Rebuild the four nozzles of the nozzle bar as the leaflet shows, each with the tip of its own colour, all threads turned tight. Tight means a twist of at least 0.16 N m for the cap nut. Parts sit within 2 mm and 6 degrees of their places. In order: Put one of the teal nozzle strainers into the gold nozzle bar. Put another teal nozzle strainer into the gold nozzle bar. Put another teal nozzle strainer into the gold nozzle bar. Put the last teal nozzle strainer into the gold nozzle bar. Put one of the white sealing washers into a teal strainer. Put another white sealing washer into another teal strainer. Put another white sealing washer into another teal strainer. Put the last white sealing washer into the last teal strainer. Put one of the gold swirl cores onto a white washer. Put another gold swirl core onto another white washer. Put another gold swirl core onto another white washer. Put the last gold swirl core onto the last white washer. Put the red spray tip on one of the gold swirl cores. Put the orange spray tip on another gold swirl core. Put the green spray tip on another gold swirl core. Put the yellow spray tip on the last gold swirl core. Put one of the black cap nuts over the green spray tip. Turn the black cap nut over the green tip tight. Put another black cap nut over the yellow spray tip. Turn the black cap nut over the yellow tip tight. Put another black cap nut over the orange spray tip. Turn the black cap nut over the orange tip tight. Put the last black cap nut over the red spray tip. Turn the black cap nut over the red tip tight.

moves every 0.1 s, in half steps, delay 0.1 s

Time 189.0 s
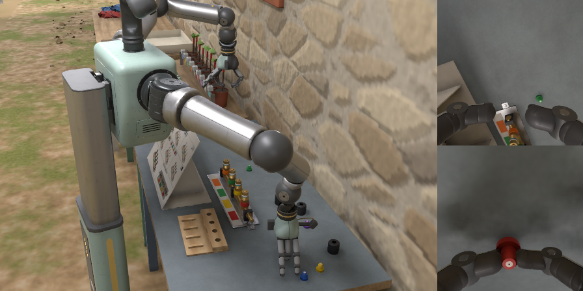C527 R551748543500600497508497400009t500485628i523583642m500512630r477587641e530630492 L509677732500600499599500485024t500522629i523398629m500480630r477398629e436589732

R470448565
R462450580i500497501r500496502
R459454588r500499501
R457458587498500500500e550492571
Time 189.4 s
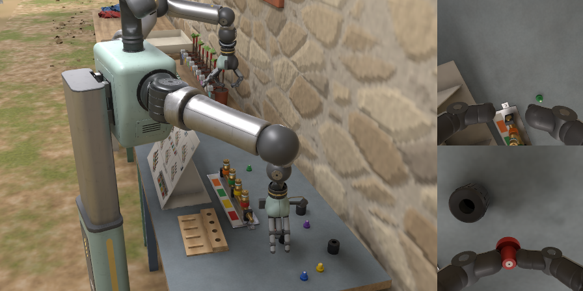C527 R544737558500600497508497400009t500485628i523578645m500512630r477583643e534628496 L509677732500600499599500485024t500522629i523398629m500480630r477398629e436589732

R455458587r500499500e550490583
R457460589r500503498e548488587
R456460591e544484598
R457460589r500500499e539472610
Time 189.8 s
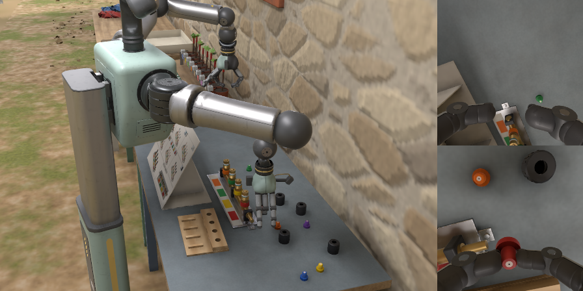C527 R535729578501600497508497400009t500485628i523577645m500511630r477585643e544626513 L509678732500600499599500485024t500522629i523398629m500480630r477398629e436589732

R457464587r500499501e532466613
R457468583e522456614 Le504502499
R463478568r500497501e513466592
R473486555r500501499
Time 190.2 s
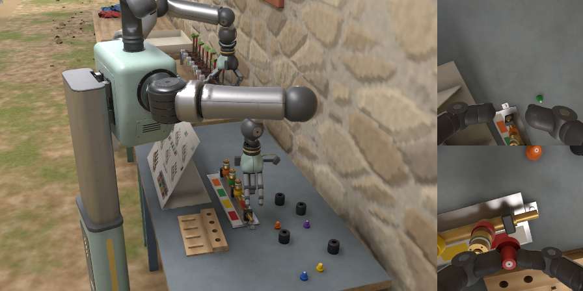C527 R526721598500600496508496400009t500485628i523577645m500511630r477586642e551618537 L509678732500600499599500485024t500522629i523398629m500480630r477398629e436589732

R484498532
R493506511r500499500
R496504501
hold
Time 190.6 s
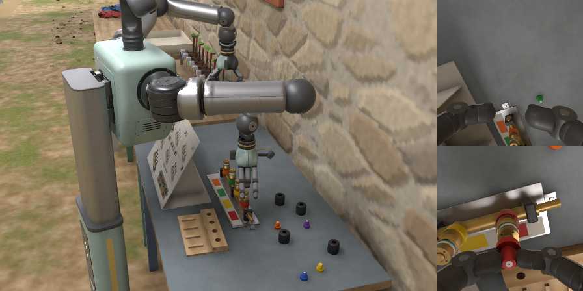C527 R523721604500600496508496400009t500485628i523577645m500511630r477584642e552617548 L509678732500600499599500485024t500522629i523398629m500480630r477398629e436589732

Rr500496502
hold
hold
hold
R500498496
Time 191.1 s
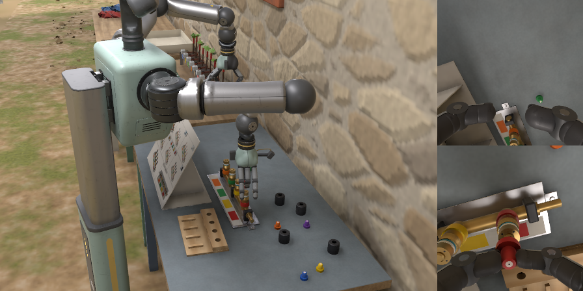C527 R523721604500600497508497400009t500485628i523577645m500511630r477580645e552617548 L509678732500600499599500485024t500522629i523398629m500480630r477398629e436589732

hold
hold
hold
R496508498498500498500
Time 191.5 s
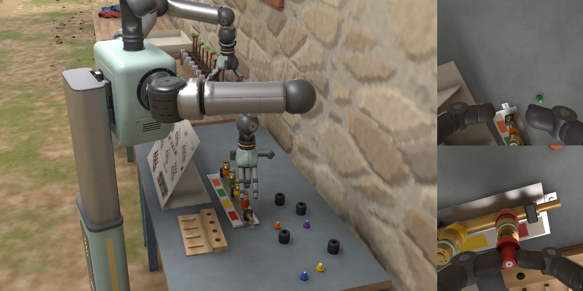C527 R523721604500600497508497400009t500485628i523577645m500511630r477579645e552617548 L509678732500600499599500485024t500522629i523398629m500480630r477398629e436589732

R496516498
R496520498498500500500
R498518498
R498514498
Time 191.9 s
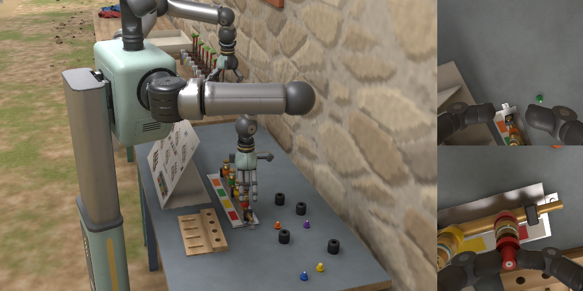C527 R523725604500600495508495400009t500485628i523577645m500511630r477579645e552619550 L509678732500600499599500485024t500522629i523398629m500480630r477398629e436589732

R498506498
R498502498
hold
hold
Rt500503499m500494497r500499500
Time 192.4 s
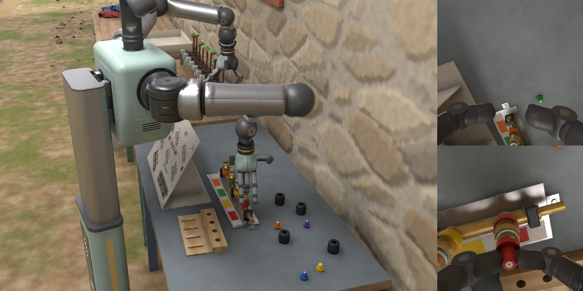C527 R523726604501600495508495400009t500485628i523577645m500511630r477579645e552621550 L509678732500600499599500485024t500522629i523398629m500480630r477398629e436589732

Rt500501500m500498499
Rt500499500m500500501r500501500
Rm500501500r500501500
Rt500499500
Rt500499500m500501500
Rt500496500m500503500
Rt500495500m500504500
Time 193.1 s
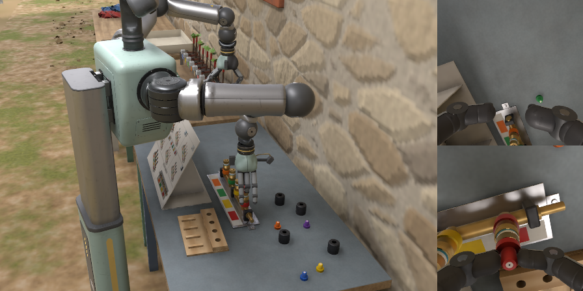C527 R523726604501600495508495400012t500483628i523577645m500513630r477580645e552621550 L509678732500600499599500485024t500522629i523398629m500480630r477398629e436589732

Rt500496500
Rt500499500i500512494m500503500r500511494
R498498498i500517491r500517490
R498488498t500501501i500514492r500517489
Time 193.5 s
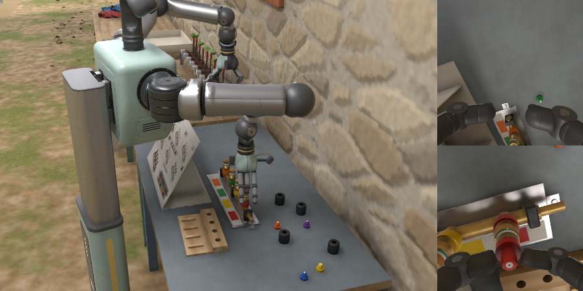C527 R523726604501600495508495400020t500479628i523579644m500517630r477581644e552621550 L509678732500600499599500485024t500522629i523398629m500480630r477398629e436589732

R500478498t500499501i500513491m500502500r500513490
R503470494500504500500i500511492m500502500
R509468489500508498500i500509493r500506495
R522480483500514498500t500499500
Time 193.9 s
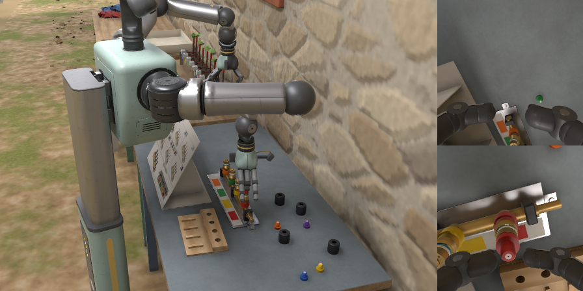C527 R523722604500600495506495400022t500479629i523597634m500519631r477599632e552618549 L509678732500600499599500485024t500522629i523398629m500480630r477398629e436589732

R533500474500518500500
R544518467500524500500i500501499
R547528465502530500500
R547534465502532500500
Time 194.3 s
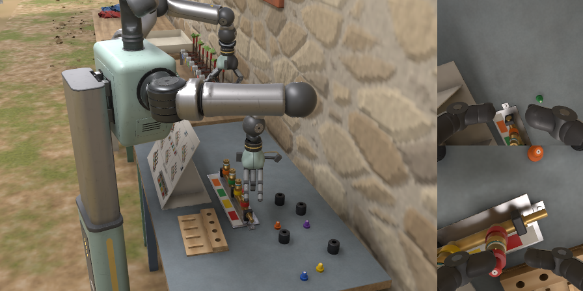C527 R530722599500600495493495400023t500479629i523602630m500520631r477603629e552618541 L508678732500600499599500485024t500522629i523398629m500480630r477398629e436589732

R543536465500534500500
R542538469500536498500
R542540471502534498500
R540544471502532498500e495516477
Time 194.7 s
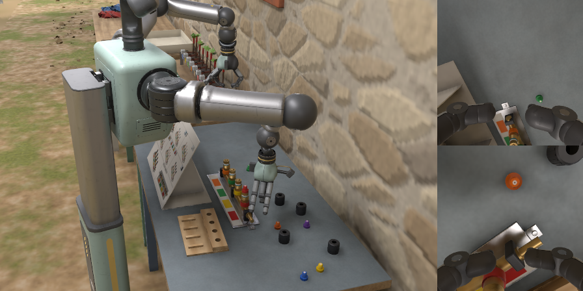C527 R541730591499600496467496406023t500479629i523602629m500520631r477602629e550623531 L509678732500600499599500485024t500522629i523398629m500480630r477398629e436589732

R538548470500532500500e496520485
R531546478500526500500
R520542484500520498500
R509532489500512498500
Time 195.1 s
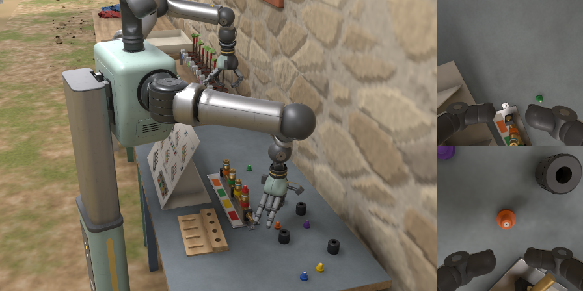C527 R549740586498600497447496415023t500479629i523602629m500520631r477602629e549627527 L509677732500600499599500485024t500522629i523398629m500480630r477398629e436589732

R502518496502506500500
hold
R498500500
hold
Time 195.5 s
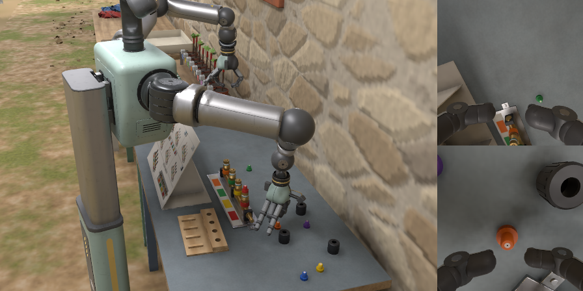C527 R551745585498600497442497419023t500479629i523602629m500520631r477602629e549630526 L509678732500600499599500485024t500522629i523398629m500480630r477398629e436589732

hold
R498508500
R500518500
R500524498
R500524498
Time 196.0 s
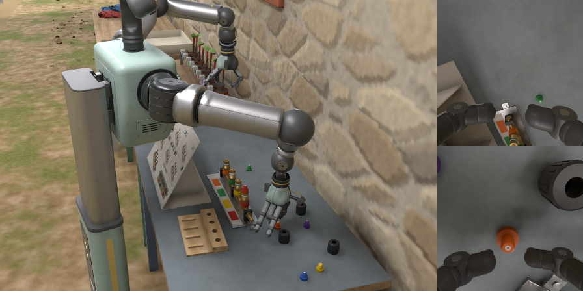C527 R551747585498600497442497419023t500479629i523602629m500520631r477602629e549631527 L509678732500600499599500485024t500522629i523398629m500480630r477398629e436589732

R498518500
R498510498
hold
hold
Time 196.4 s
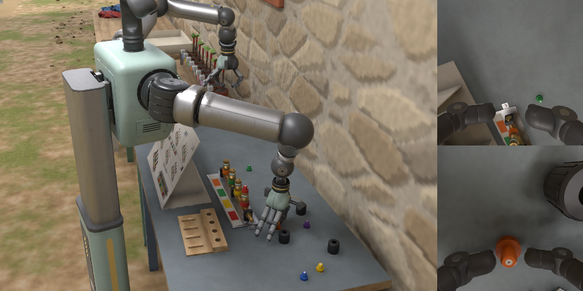C527 R551752584498600497442497419023t500479629i523602629m500520631r477602629e549634528 L509678732500600499599500485024t500522629i523398629m500480630r477398629e436589732

Rt500502500m500498500
Rt500505500m500495500
hold
Rt500504500m500495500
Rt500503500m500495500
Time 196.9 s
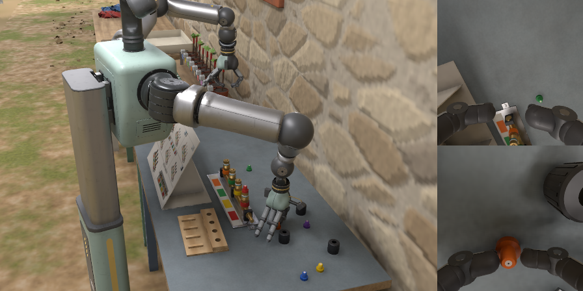C527 R551752584498600497442497419016t500482629i523602629m500516631r477602629e549634528 L509678732500600499599500485024t500522629i523398629m500480630r477398629e436589732

Rt500503500m500495500
Rt500503500m500495500
Rt500499499m500498499
Rt500501498i500497502m500496497r500498501
Rt500503497i500494505m500493495r500495504
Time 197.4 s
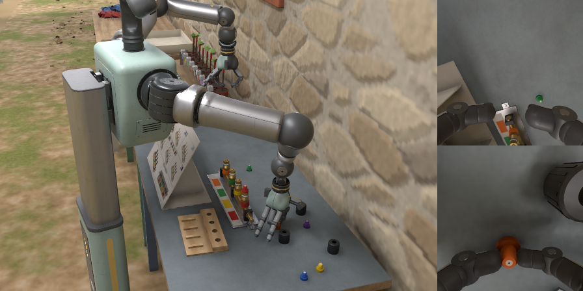C527 R551752584498600497442497419011t500484629i523602629m500512631r477602629e549634528 L509678732500600499599500485024t500522629i523398629m500480630r477398629e436589732

Ri500494505r500494505
Rt500505498i500494505m500493497r500494505
Ri500494505r500494505
Ri500493505r500494505
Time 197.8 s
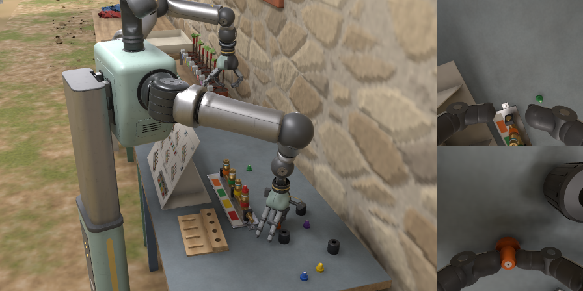C527 R551752584498600497442497419009t500484628i523595635m500511630r477596635e549634528 L509678732500600499599500485024t500522629i523398629m500480630r477398629e436589732

Rt500505498i500493504r500493505
R498496500i500493504m500492496r500494504
R498488500i500493504r500497502
R500476504i500493504r500497502
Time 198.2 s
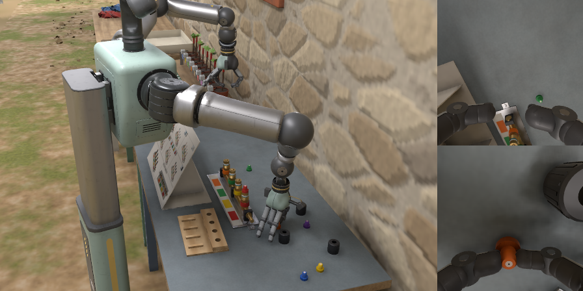C527 R551751584498600497442497419009t500485628i523587640m500511630r477589640e549634528 L509678732500600499599500485024t500522629i523398629m500480630r477398629e436589732

R500460516i500493504r500497502
R500446532
R499442556498500500500i500496502r500499500
R501442577e515470570
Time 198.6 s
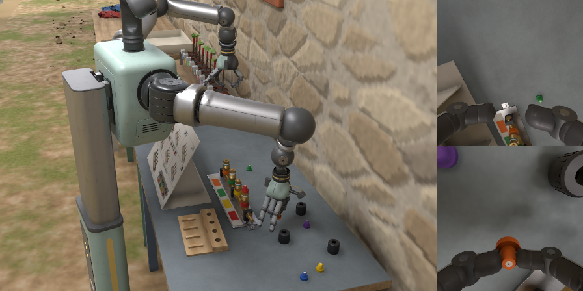C527 R551742590498600497442497419009t500485628i523581644m500511630r477586642e549630529 L509677732500600499599500485024t500522629i523398629m500480630r477398629e436589732

R501446587
R501448593i500498500r500497502
R497454590r500495503
R495458586
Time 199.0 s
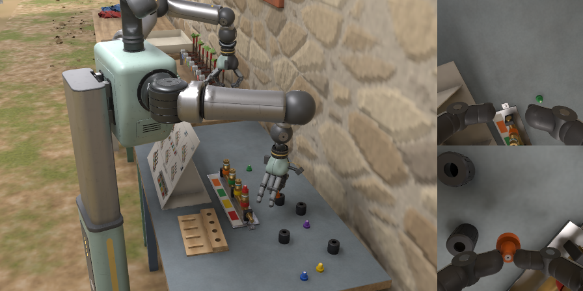C527 R552730610498600497442496419008t500485628i523578645m500510630r477585642e552624545 L509678732500600499599500485024t500522629i523398629m500480630r477398629e436589732

R488464581r500498501e494480580
R482468578e492468582
R475470575e486472581
R465474570e485486571
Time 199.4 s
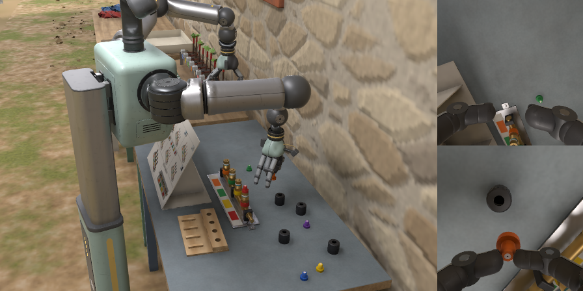C527 R549723628498600497442496419008t500485629i523577645m500510630r477582644e551619562 L509678732500600499599500485024t500522629i523398629m500480630r477398629e436589732

R458480563502500498500e484496561
R450484558e480486562
R443488551e476480566
R436490548e474488563
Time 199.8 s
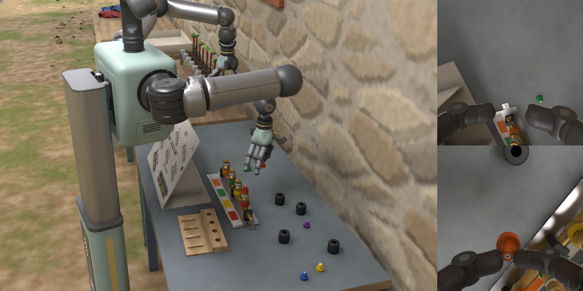C527 R540719643499600497442497419008t500485629i523577645m500510630r477582644e548616577 L509678732500600499599500485024t500522629i523398629m500480630r477398629e436589732

R424494547
R413498548
R409502547
R412504543e455494571
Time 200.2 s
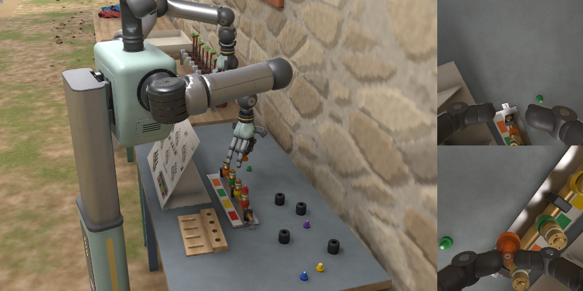C527 R522718654499600497442497419008t500485629i523577645m500510630r477582644e542615590 L508678732500600499599500485024t500522629i523398629m500480630r477398629e436589732

R425506535e456490563
R444508525
R466510514
R485508504
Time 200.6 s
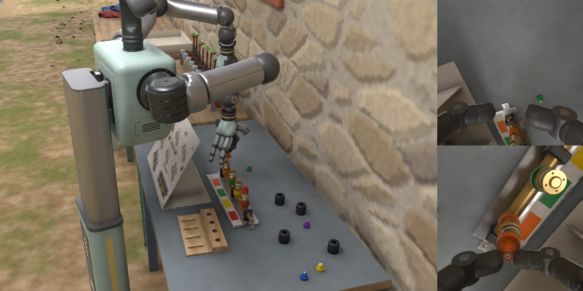C527 R507720662499600497442497419008t500485629i523577645m500510630r477582644e534615602 L508678732500600499599500485024t500522629i523398629m500480630r477398629e436589732

R496504500
hold
hold
hold
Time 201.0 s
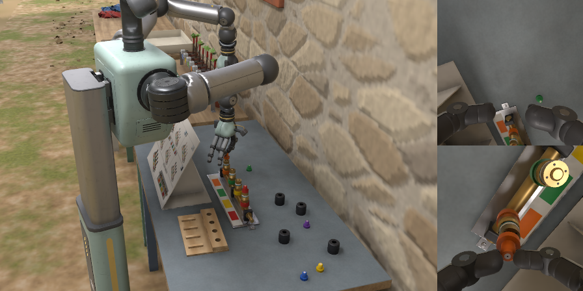C527 R507721662498600498442497419008t500485629i523577645m500510630r477582644e533616604 L509678732500600499599500485024t500522629i523398629m500480630r477398629e436589732

R499498496502500498500
R499500496
R499500496504500497500
R497500494506500497500
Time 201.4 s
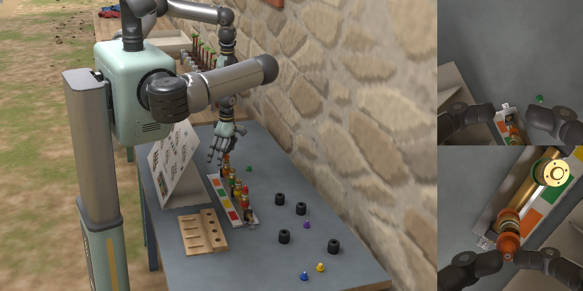C527 R507721662499600499442499419008t500485629i523577645m500510630r477582644e533616603 L508678732500600499599500485024t500522629i523398629m500480630r477398629e436589732

R497504494
R497508496502500498500
R498508498
R498506498
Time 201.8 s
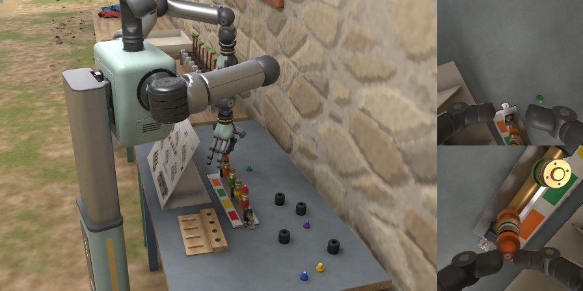C527 R506723662501600501442502419008t500485629i523577645m500510630r477582644e534617602 L509678732500600499599500485024t500522629i523398629m500480630r477398629e436589732

hold
hold
Rt500506497m500493497r500499500
hold
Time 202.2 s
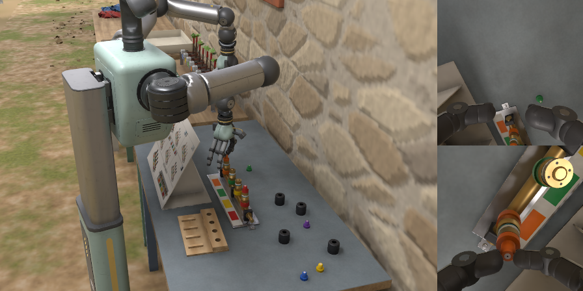C527 R506724662501600502442502419008t500485629i523577645m500510630r477582644e534617603 L509678732500600499599500485024t500522629i523398629m500480630r477398629e436589732

Rt500504498m500494498
Rt500501499m500498499r500501500
Rt500499500m500500499
Rm500501500
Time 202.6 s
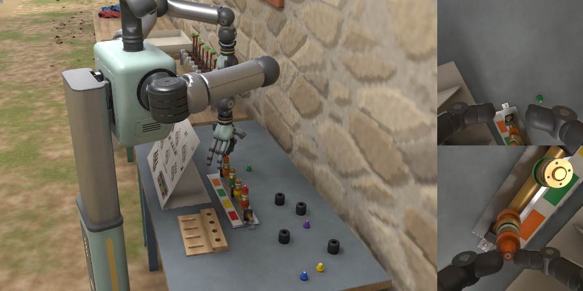C527 R506723662501600501442502419008t500485629i523577645m500510630r477582644e534617603 L509678732500600499599500485024t500522629i523398629m500480630r477398629e436589732

Rt500498500
Rt500497500i500505498m500504500r500503498
Rt500495500i500515492m500507500r500510494
Rt500497500i500515492r500511493
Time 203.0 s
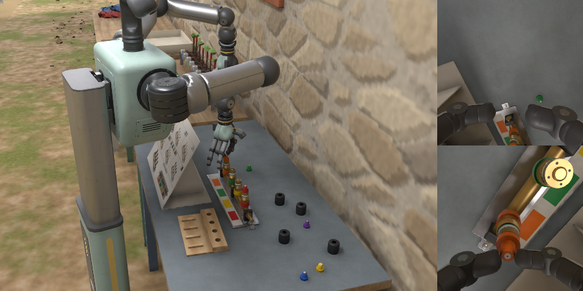C527 R506724662501600501442502419012t500483629i523579644m500512630r477583643e534617603 L509678732500600499599500485024t500522629i523398629m500480630r477398629e436589732

Ri500517489r500511492
Ri500513491r500508494
Ri500510493r500509493
Rr500508494
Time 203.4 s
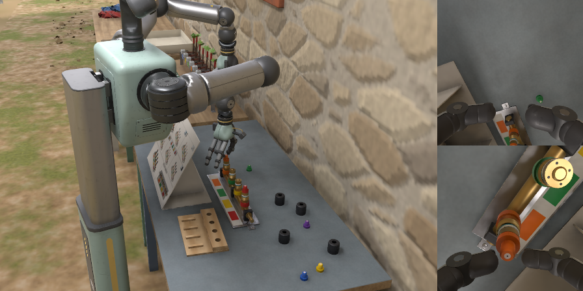C527 R506724662501600501442502419019t500481628i523598633m500517630r477596635e534617603 L509678732500600499599500485024t500522629i523398629m500480630r477398629e436589732

Ri500502498 L499498496
R500488498i500501499 L501498490
R500478496r500501499 L506504481
R503468488i500503497 L514522467500502500500
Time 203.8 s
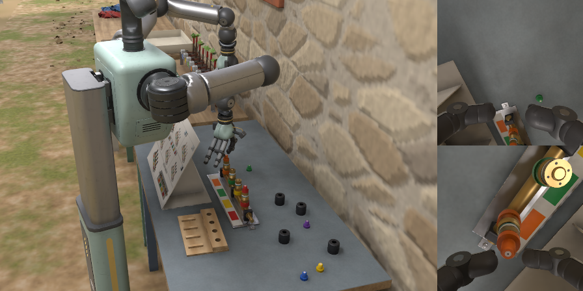C527 R506722662501600501442502419020t500480629i523600631m500518630r477601630e534617602 L509678731500600499599500485024t500522629i523398629m500480630r477398629e436589732

R509462479 L520542454500504500500
R521464458r500502498 L525560445502508500500
R534468438 L528572437502510500500
R542474421 L528578435502510500500
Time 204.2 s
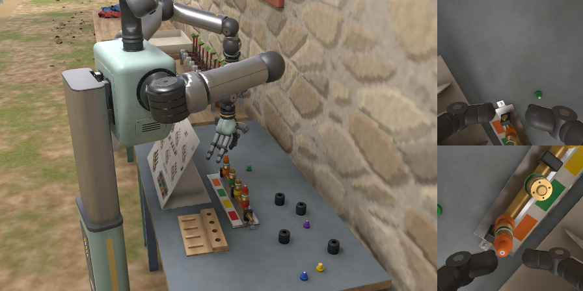C527 R510715656501600502442502419020t500480629i523600631m500518630r477601631e537612597 L514689721500600500598500480024t500522629i523398629m500480630r477398629e442592731

R547478411500500502500 L528578435500510500500
R550482407e536478408 L528578437500510500500
R550486409 L528578439502510500500
R548486409 L526580439502510502500e567538466
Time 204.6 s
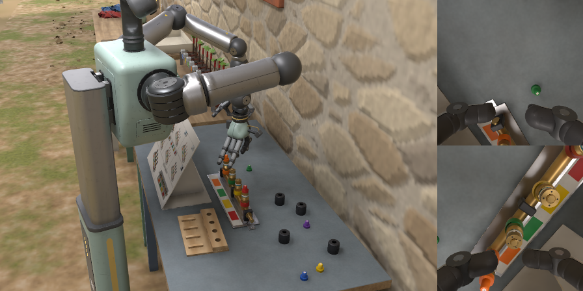C527 R520710637501600502442502419020t500480629i523600631m500518630r477601631e546607578 L520707708499600500596501473024t500522629i523398629m500480630r477398629e455601728

R548486407 L528580439500510500500
R548486407498500502500 L527580441500510500500
R550488407 L525582443502510500500
R550488409e498490401 L523582448502510500500
